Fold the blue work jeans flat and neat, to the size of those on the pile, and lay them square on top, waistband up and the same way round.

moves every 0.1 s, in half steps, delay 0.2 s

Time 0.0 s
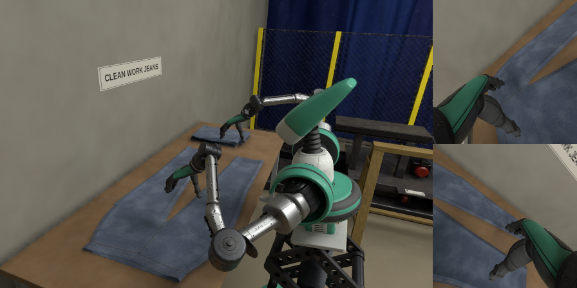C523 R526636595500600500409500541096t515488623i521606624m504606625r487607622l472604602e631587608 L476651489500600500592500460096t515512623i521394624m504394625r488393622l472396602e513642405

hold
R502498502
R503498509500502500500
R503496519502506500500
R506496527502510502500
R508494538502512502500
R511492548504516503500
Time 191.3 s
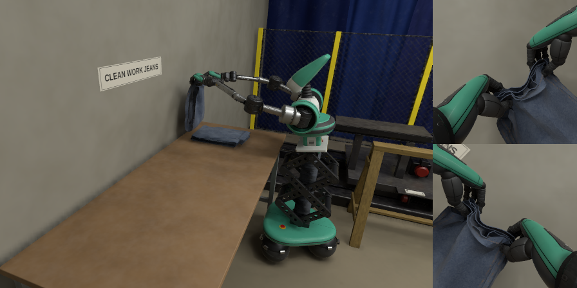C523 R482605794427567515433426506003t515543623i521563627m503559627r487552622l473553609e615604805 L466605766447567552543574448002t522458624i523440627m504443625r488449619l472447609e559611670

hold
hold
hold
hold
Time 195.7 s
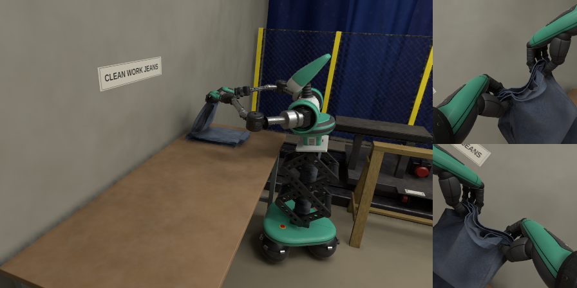C523 R509634786430571509429430505003t517542623i524561627m504558626r487551622l473553609e634615825 L495634756448571547550570449002t522459624i523440627m504443625r488449619l472447609e560629641

R517512497500498500500t505534481i498474489 L519512495500498500500
R513510496t505538477i497472487 L517510497
R511506498 L512506498
hold
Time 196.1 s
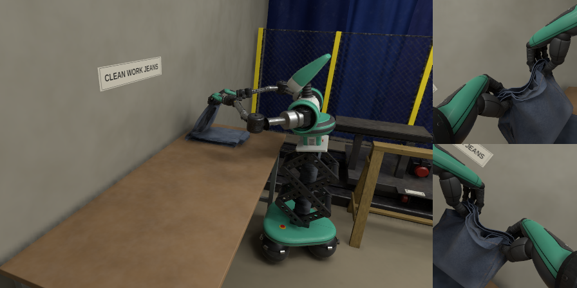C523 R512637785430571508429430504003t516542623i522561627m502558626r488551622l473553609e636617826 L499637756448571547550570449002t522459624i523440627m504443625r488449619l472447609e561630640

hold
hold
L502498498
hold
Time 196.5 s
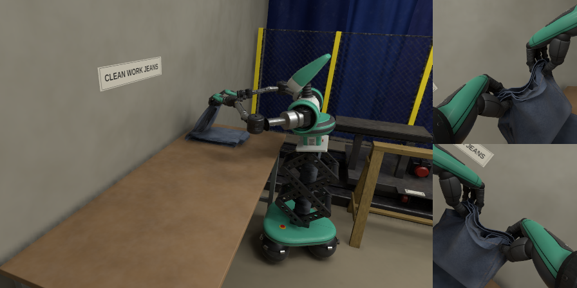C523 R513637785430571508429430504003t516542623i523561627m502558626r487551622l473553609e636617827 L499637755448571547550570449002t522459624i523440627m504443625r488449619l472447609e561631639

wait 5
R509502497500498500500 L509502497
R515508496 L515508496500498500500
R521516495t505535479i497474488 L521514495
R525518494500498500500t505536479i497473488e515502508 L525516494
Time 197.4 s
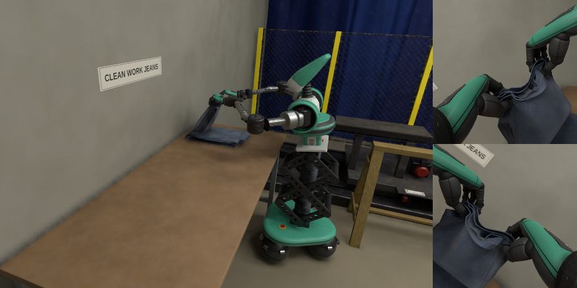C523 R514638785431572507428430503003t516542623i523561627m502558626r487551622l473553609e637618827 L501639755448572547551570449002t522459624i523440627m504443625r488449619l472447609e561632639

R527522494t505535479 L530522493
R530524493498498498500t505536479 L534526491498498500500
R534528491498498498500t505535479 L536530490498498498500
R536530491t506536479 L538532490500498498500
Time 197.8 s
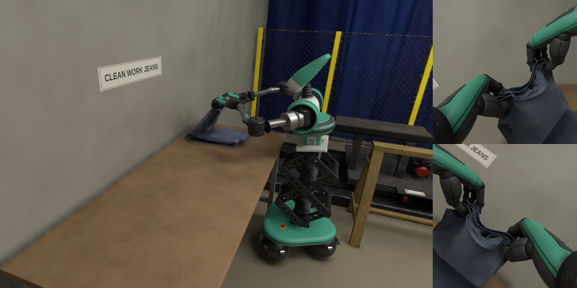C523 R519643783431572506428431503003t515542623i520562627m502558626r487551622l473553609e640619829 L506643754448572546551569449002t522459624i523440627m504443625r488449619l472447609e562635636

R538534490500498498500t505535479 L540534490500498498500e508514485
R538536490t506536479 L542536490498498498500e508514487
R540538490498498498500t505535479 L540538488498498498500e508516487
R540542490498498498500t505532483i500475490m503488494 L542542490498498498500e508520489
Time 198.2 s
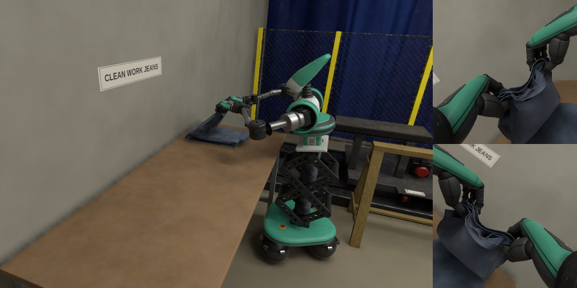C523 R526650782432573505427432502003t515542623i520562627m502558626r487551622l473553609e644623831 L514650751448573545553569450002t522459624i523440627m504443625r488449619l472447609e564638633

R540542492498498498500t503525488i500479492m502490495 L542542490498498498500e508520489
R540542490498496498500t502517493i500483495m502492497 L542542490498498498500e509520491
R540542492i500483494 L542544488499496496500e509520491
R538544490499498496500 L542544490
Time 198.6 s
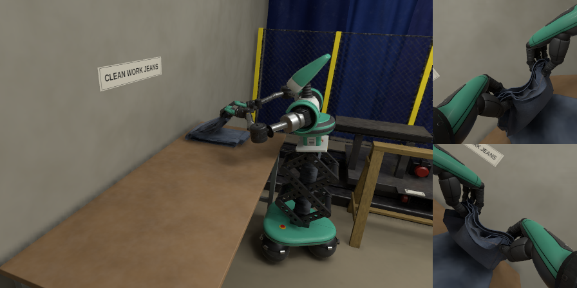C523 R534659780433574503426433501004t516541624i520562627m503558626r487551622l473553609e649627833 L522659749449574543555567450002t522459624i523440627m504443625r488449619l472447609e566642631

R536544491499498496500t501520492m501492496r500499500l500499500 L540544490499498496500
R534542491 L536542491
R535540493500498498500 L536540491
R534538491 L533538493
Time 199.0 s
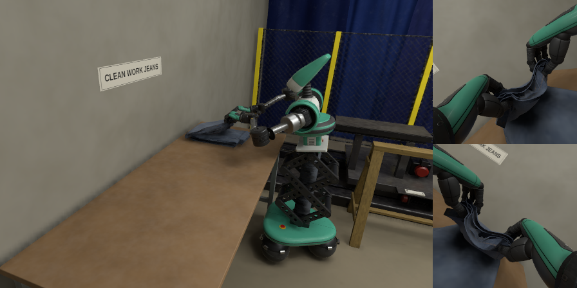C523 R541669778434575502425434501004t516540624i521561627m504557626r487551622l473552609e653631834 L529669747450576542557565451002t522459624i523440627m504443625r488449619l472447609e568647629

R532534491e512510502 L533534493500498500500
R530532493 L530532493
R525528494 L526528492
R523526494 L523524494e505506497
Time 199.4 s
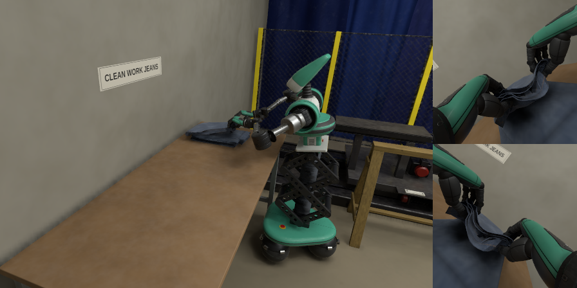C523 R547676777435576502424435500005t516540624i521561627m504557626r487551622l473552609e656634834 L536677746449576541558565451002t521459624i523440627m504443625r488449619l472447609e570651628

R519520493t501523490i499483494m501492496 L521520495
R515516494t502527488i499481493m501491496 L515516496
R511508498t503531485i498479492m501489495
Rt503534482i497477490m500488494 L504502499
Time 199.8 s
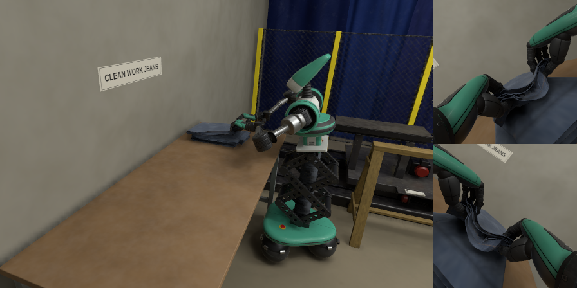C523 R550681776435576502424435500004t517540624i522561627m504557626r487551622l473552609e657636834 L539681745449575541558566451002t521459624i523440627m504443625r488449619l472447609e571653628

Rt504537479i497474489m500487494r500499499
Rt505540476i501471487m501486493
hold
Rr500499500
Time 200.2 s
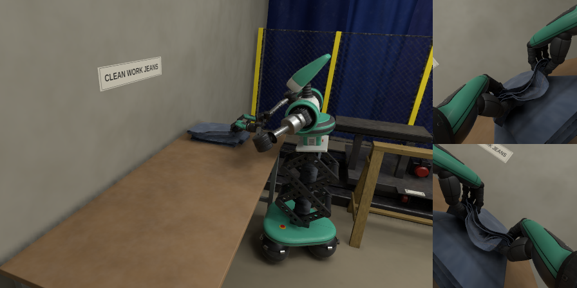C523 R551682776435576502424435500003t518542624i521561627m504557626r487551622l473552609e658637834 L540682745449576541558565451002t521459624i523440627m504443625r488449619l472447609e571653628

Rt503540476i498470487m501485493r500498500l500499500
hold
Rm501484492
Rt504540475i498470486r500498499l500499500
Rt504541475
Ri498470486
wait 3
Rr501498500
hold
hold
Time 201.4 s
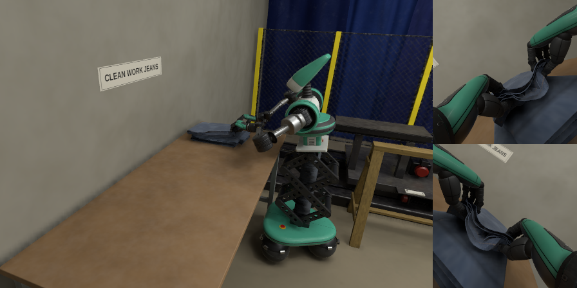C523 R551682776435576502424435500002t517542624i521561627m504557627r487549622l473550609e658637834 L540682745449576541558565451002t521459624i523440627m504443625r488449619l472447609e571653628

hold
R507500497500500502500 L506500499
R511502496499500504500 L513504496501500504500
R517508495501500506500 L517508493503500507500
R521512495503500509500 L520510491503500509500
R525514494503500509500 L522512491503500509500
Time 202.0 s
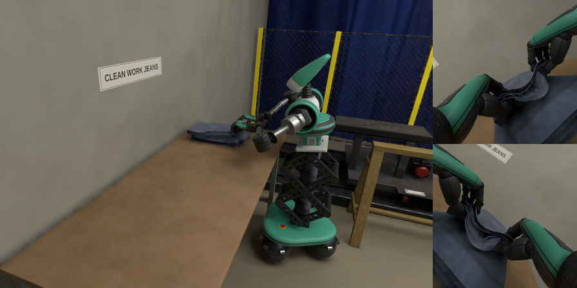C523 R552682775433575502425433500002t517542624i521561627m504557627r487549622l473550609e659638834 L541682744448575542557567452002t521459624i523440627m504443625r488449619l472447609e572654627

R525516494503500509500 L524516492505500509500
R524518492503500509500 L524518492505500509500
R524518492503498509500 L522518491503500509500
R521518493503498507500 L519516493501500506500
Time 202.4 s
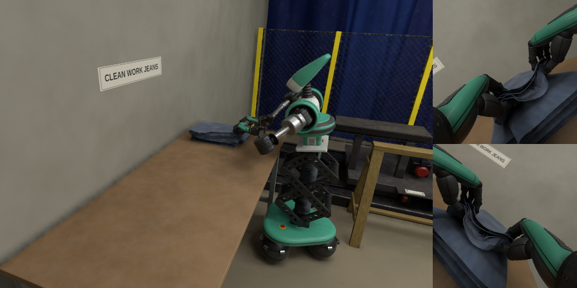C523 R556685774428569504431428498002t518542624i521561627m504558627r487549622l473550609e661641834 L545685742443569544552572454003t521459624i523440627m504442625r488449619l472447609e574658625

R519516495503500505500 L517514495501500504500
R513512496
R509510497 L506508499
hold
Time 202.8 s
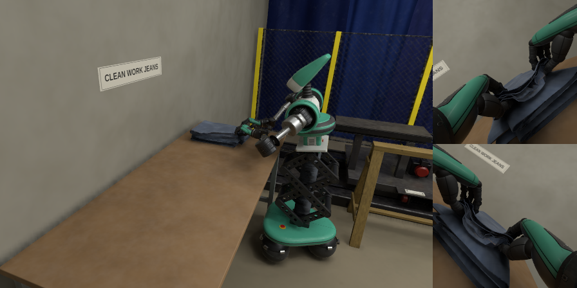C523 R559687773425566505434425497002t518543624i521562627m504558627r487549622l473550609e662643834 L547687741440566545549575455003t521459624i523439627m504442625r488448619l472447609e576659625

hold
hold
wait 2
R504502499 L504500499
R506496499 L507496497
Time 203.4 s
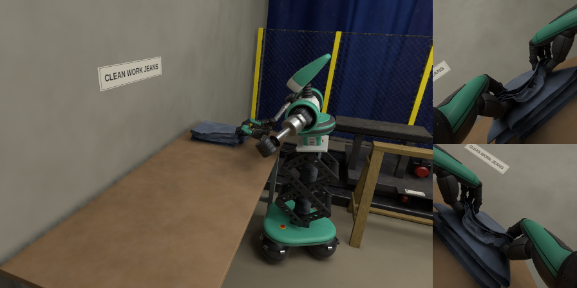C523 R559687773425566505434425497001t518544624i521561627m504558627r487549622l473550609e662643834 L548687741440566545549575455003t521459624i523439627m504442625r488448619l472447609e576660625

R509496497 L509496497
R509498497 L511498498t500462477m501513494
R509498497t502529484i499476490m500488494r500502499l500502501 L509496497t498471485i497522491m500510496r500498501l500498500
R504494499t499511495i499486495m500493497r500504499l500505500e500492502 L507494497t495490496i498511496m500504499r500495502l500495500
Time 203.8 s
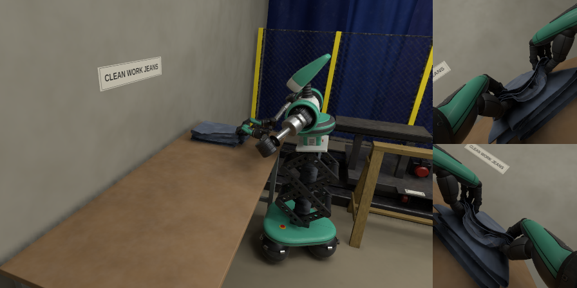C523 R560686773425566505434425497000t518544624i521561627m504558627r487549622l473550609e663643834 L549686741440566544549575455003t521458624i523440627m504442625r488449619l472447609e576659625

R502492498t497491500i499499498m500503498r500510500l500509500e498490502 L504494499t494508500i498500498m500497500r500490502l500491500
R502492498t497495500i497495498m500498498r500505500l500505500 L504494499t494506501i498502499m501500500r500494502l500494500
R504494499t497491500i499500498m500503498r500508500l500507500 L504494499500500500500t495510500i498496499m500494500r500492501l500493500
R502494500i500499499r500504500l500505500 L502494498t497506500i499499500m500498500r500498500l500497500
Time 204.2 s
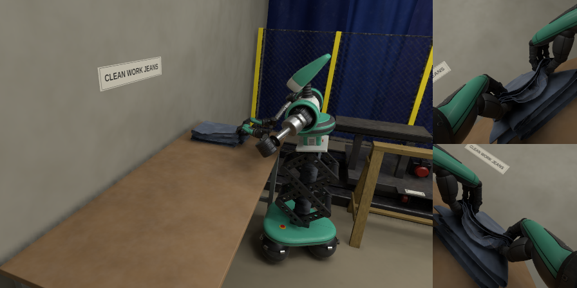C523 R561685773426567504433426497009t516536624i521560626m504559625r487557622l472558609e663641834 L549685741440567544549574454010t516465624i521440626m504440625r488441621l472439609e576659624

R502494500t499490500i500506499m501508500r500509500l500510500 Lt498510499i499493499m500492499r500493500l500492500
R502494498t499489499i500508499m500508500r500508500l500509500 L500496498t500505500i500495500m500495500
R504496499t500492500i500508500m500506501 L504496499t501502500
R509498497t501498500i500503501 L509496497
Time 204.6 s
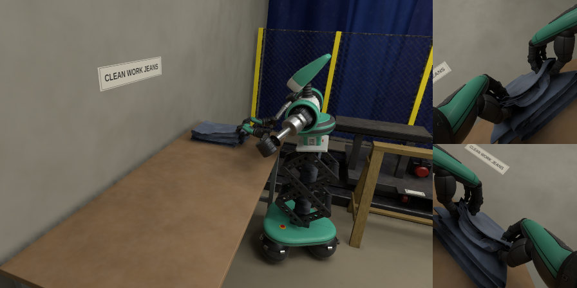C523 R562684773426567505433426497024t514526624i521564625m504565625r487565622l472567609e664641834 L550684741440567544549574455026t513474624i520434625m504433625r488434622l472432609e576659624

R513500496 L513500496i501500500
R515500494t501501500 L515500494e499496496
R517500495t501501500m500499500 L517500493
R519500493t500502500 L519498493
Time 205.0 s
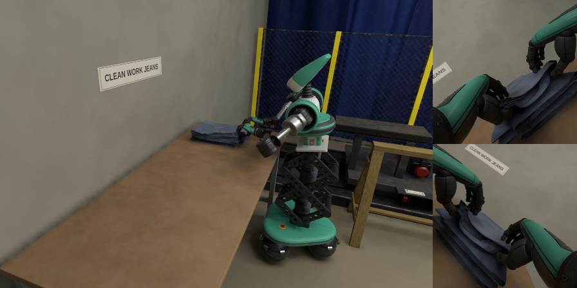C523 R564684772426567505433426497028t515525624i521568626m504568626r487568622l472570609e665641835 L552684740440567544549574455026t514474624i521433625m504432626r488433622l472430609e576659624

R521500493 L521500493
R521500493 L521500493
R521502493 L522502491
R521504493 L520504491
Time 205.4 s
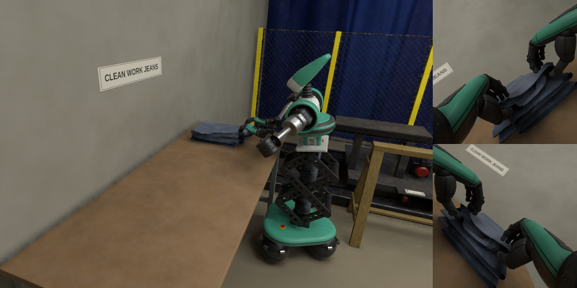C523 R568684770425567505433426497026t515526624i521567626m504567626r487568622l472570609e667641835 L556684738440567544549574455026t515474624i521433625m504432626r488433622l472430609e577659623

R520508491 L519508493
R520512491 L519512495
R519512493 L519512495
R517510495 L519510493
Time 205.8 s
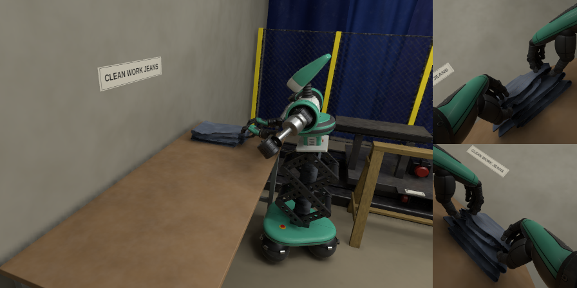C523 R572686769426567505433426497026t515526624i521567626m504567626r487568622l472570609e669642834 L560686737440567544549574455026t515474624i521433625m504432626r488433622l472430609e579660622

R517506495 L519506493
R519504493 L517504493
R517502495 L515502494
R513500494 L513500496
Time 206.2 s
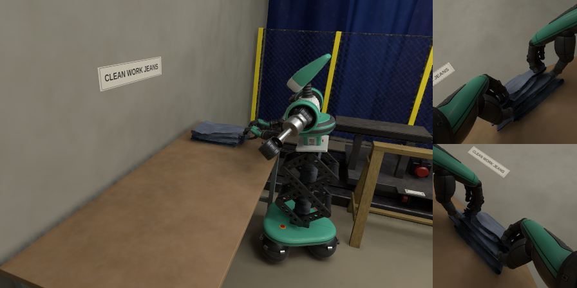C523 R576687768426567505433426497026t515526624i521567626m504567626r487568622l472570609e670643834 L564687735440567544549574455026t515474624i521433625m504432626r488433622l472430609e580662621

R509500497 L509500497
hold
hold
hold
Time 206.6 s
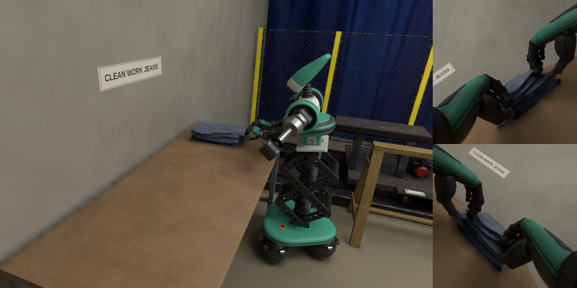C523 R578687767426567505433426497026t515526624i521567626m504567626r487568622l472570609e671643834 L566687735440567544549574454026t515474624i521433625m504432626r488433622l472430609e581662621

hold
hold
R498500500 L498500500
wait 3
R500496500 L500496500
R500488500e509496497 L500488500e511498496
R500476500e519490495 L500476500e526496492
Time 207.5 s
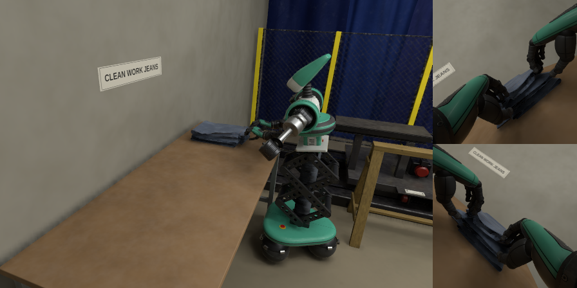C523 R577687767426567505433426497026t515526624i521567626m504567626r487568622l472570609e671643834 L566687735440567544549574454026t515474624i521433625m504432626r488433622l472430609e581662621

R502464500500500502500e524480492 L502464500e534486489
R502456498e524472490 L504456501502500502500e536478490
R502448500e526466490 L502446500e536470490
R500446500e524464490 L500444500e534468491
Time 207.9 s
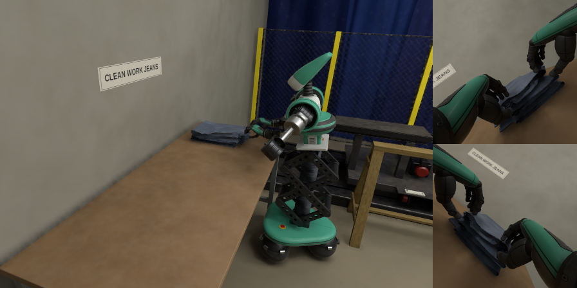C523 R577682767425566505434425497026t515526624i521567626m504567626r487568622l472570609e675640833 L565682735440567544549574454026t515474624i521433625m504432626r488433622l472430609e586660619

R500448500e520462491 L500448500e530466493
R500452498e515462492 L500454500e525464496
R500456500e513462492 L500456500e523464496
R500456500e513464492 L500456500e521464497
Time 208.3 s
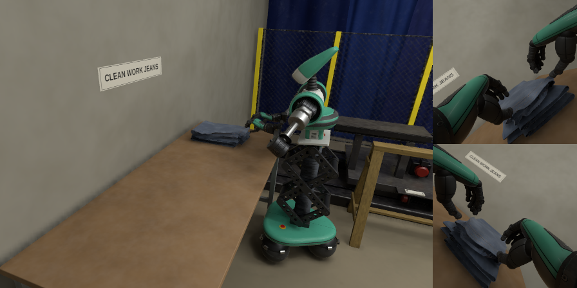C523 R577671767425566505434425497026t515526624i521567626m504567626r487568622l472570609e680632831 L566671735439566545548575455026t515474624i521433625m504432626r488433622l472430609e592653617

R500458500e513464492 L500458500e521464497
R500458500e511464492 L500456500e521464497
R500456500e511462494 L500454500e521464497
R500458500e511462494 L502458500e520464499
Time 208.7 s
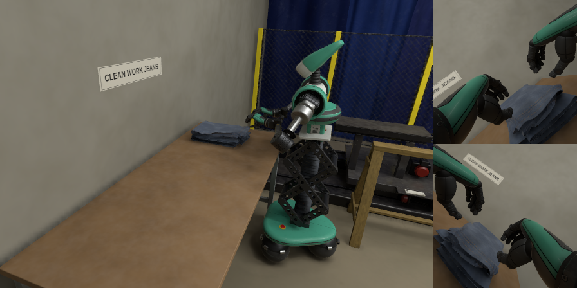C523 R577662767425566505434425497026t515526624i521567626m504567626r487568622l472570609e682624829 L566662735439566545548575455026t515474624i521433625m504432626r488433622l472430609e597645617

R500456500e511462494 L502458500e520464499
R500456500e511464492 L500456500e520464499
R500456498e511464492 L500456500e520464499
R500454500e511462492 L500454502e520464499
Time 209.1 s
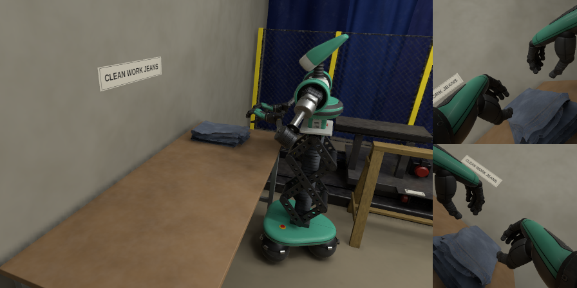C523 R577653767425566505434425497026t515526624i521567626m504567626r487568622l472570609e685617828 L566653735439566545548575455026t515474624i521433625m504432626r488433622l472430609e601638616

R500454500e511462494 L500454500e522464499
R500456500e511464492 L500454500500500498500e522466499
R500456500e513466492 L500454500e524468500
R500456500e513466492 L500454500e526470502
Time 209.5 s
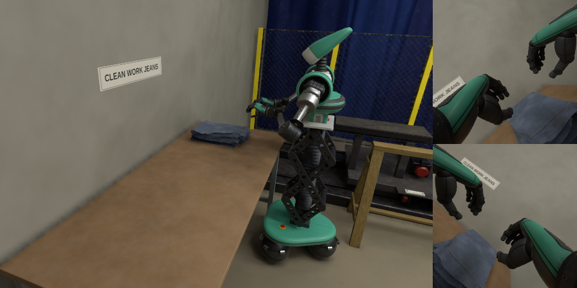C523 R577643767425566505434425497026t515526624i521567626m504567626r487568622l472570609e687609826 L566643735440566545548575455026t515474624i521433625m504432626r488433622l472430609e605631616

R500458500e514470490 L500458500e530472501
R500466500e514474488 L500466500e534476503
R500476500e516482486 L500476502e536484504
R500488500e514496488 L500486500e536498504
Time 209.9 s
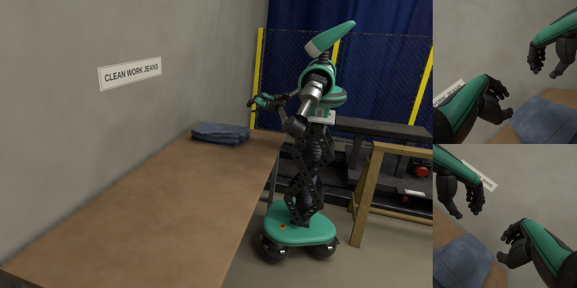C523 R577634767425566505434425497026t515526624i521567626m504567626r487568622l472570609e690603824 L566634735440567544549574455026t515474624i521433625m504432626r488433622l472430609e611625617

Re511506492 Le526508504
hold
hold
hold
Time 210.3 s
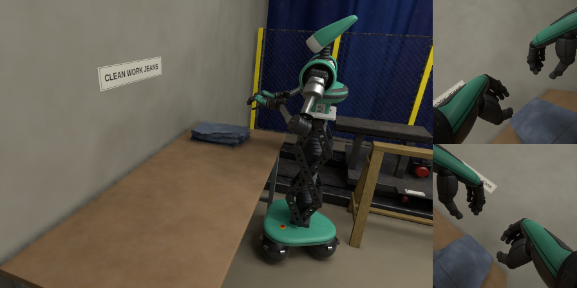C523 R577633767425566505434425497026t515527624i521567626m504567626r487568622l472570609e692603822 L566633735440567544549574454026t515474624i521433625m504432626r488433622l472430609e616625617

R500496500 L498498500
R502496500t500497501i500503500m500503500r500503500l500503500 L500498498t500503500i500497500m500497500r500496500l500497500
R506498501 L501498494
R508500503t500495500i500505500m500505500r500505500l500505500 L504500490t500505500i500495500m500495500r500495500l500495500
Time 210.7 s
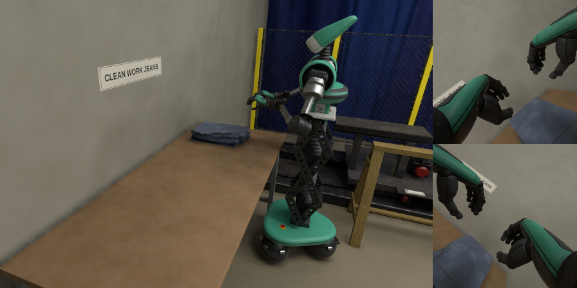C523 R577632767425566505434425497029t515525625i521569626m504569626r487569622l472571609e692603823 L566632735440567544549574455029t514475624i521432625m504431626r488431622l472429609e616625617

R508500503t500496500i500504500m500504500r500504500l500504500 L502500490t501504500i500496500r500496500l500496500
R510500504 L502500488t501504500i500495500m500496500r500496500l500496500
R512500504t500495500i500504500m500505500r500505500l500505500 L502500486t500505500i500495500m500496500r500496500l500495500
R512500504r500503500l500504500 L504500485m500496500r500496500
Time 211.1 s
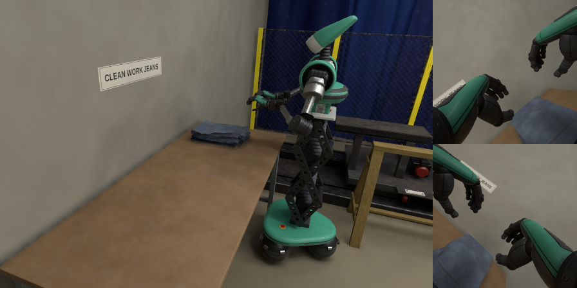C523 R579633768425566505434425497037t515521625i521573626m504573626r487573622l472575609e693602823 L566633733440567544549574455037t515479624i521427625m504427626r488426622l472424609e617624615

R512500504500500498500t500494500i500506500m500506500r500506500l500506500 L504500485t500506500i500495500m500495500r500495500l500495500
R512500504t500497500i500502500m500502500r500502500l500502500 L503500484t500504500
R513500506t500494500i500506500m500506500r500506500l500505500 L503500484t500506500i500494500m500494500r500495500l501495500
R513500506t501497500i500503500m500503500r500503500l500503500 L503502484t500503500i500497500m500497500l500497500
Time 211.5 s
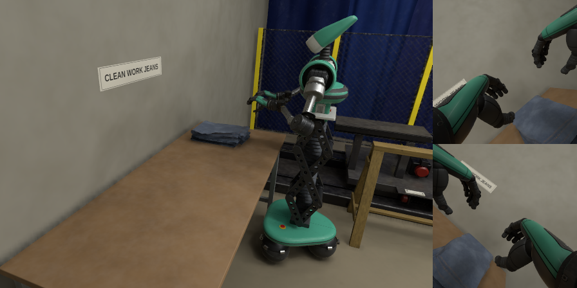C523 R582633768426567505433426497049t514515625i521578626m504579626r487579622l472581609e695600824 L567633729440567545549574454050t515486624i521421625m504421626r488420622l472418609e618622612

R512500504t501493500i500507500m500507500r500507500l500506500 L503502484t500506500i500494500m500494500r500494500l501496500
R510500504t500497500i500503500m500502500r500503500l500502500 L502502486t500504500i500497500m500497500r500496500l500497500
R510502504t500493500i500507500m500507500r500507500l500506499 L504500488t500507500i500494500m500494500r500494500l501497500
R509500506t500496500i500503500m500503500r500503500l500503500 L502500488t500503500i500497500m500497500r500497500l500496500
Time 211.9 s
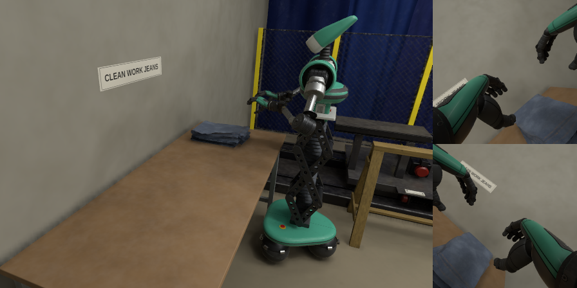C523 R584633769426567505433426497060t515509625i521584626m504584626r487585622l472587609e697597824 L567634726440567544549574454061t515491624i521415625m504415626r488414622l473413609e619619609

R508500503t500493500i500507500m500507500r500507500l501504499 L502500490t500506500i500493500m500493500r500494500l500496499
R506500503l501503499 L501500492l499495498
Rl500504499
hold
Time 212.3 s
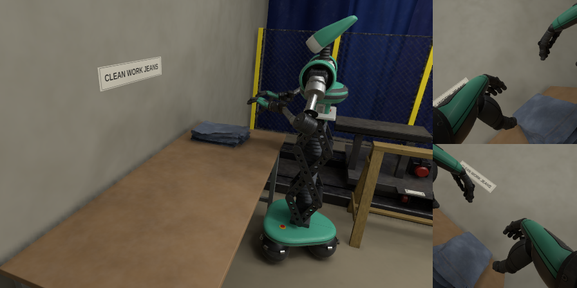C523 R585634770426567505433426497073t515503625i521591626m504591626r487592622l473591608e698596825 L568634724440567545549574454073t515497624i522408625m504409626r488409622l473410609e619618607

hold
hold
hold
hold
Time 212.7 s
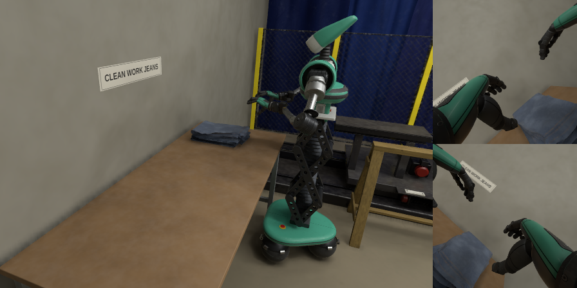C523 R585634770426567505433426497076t515502625i521592626m504592626r487593622l472593608e698596825 L568634724440567544549574454075t515498624i522408625m504408626r488408622l473410609e619618607

hold
hold
hold
hold
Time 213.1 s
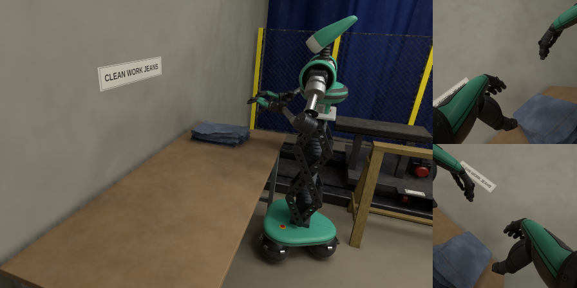C523 R585634770426567505433426497076t515502625i521592626m504592626r487593622l472593608e698596825 L568634724440567544549574454075t515498624i522408625m504408626r488408622l473410609e619618607

done
